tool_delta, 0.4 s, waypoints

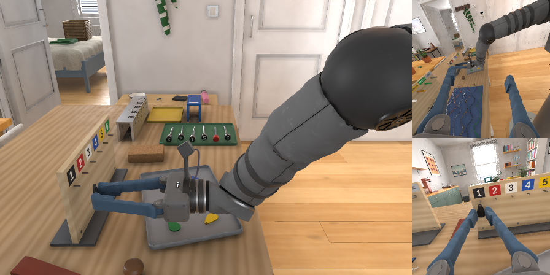R -191 340 474, -100 0 -1, -1 0 100, 19. L 139 124 17, -10 21 97, 94 35 2, 124. Camera 1239, 0 42 91, 100 0 0

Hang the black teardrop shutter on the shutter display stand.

R501500512500500500495
